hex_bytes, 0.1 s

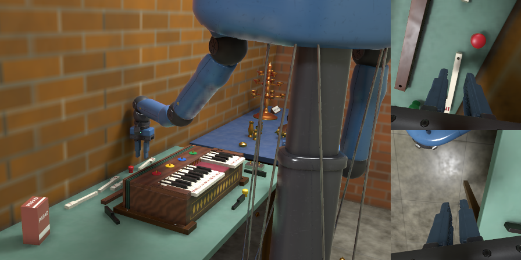R 406 606 1606, 0 100 1, -98 -1 20, 15. L -207 612 1767, 1 100 0, -96 0 29, 27. Base. Camera 677, 1 27 96, 100 -4 0

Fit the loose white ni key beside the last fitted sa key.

800800808800800800D757FE80380E800800800B72800800800
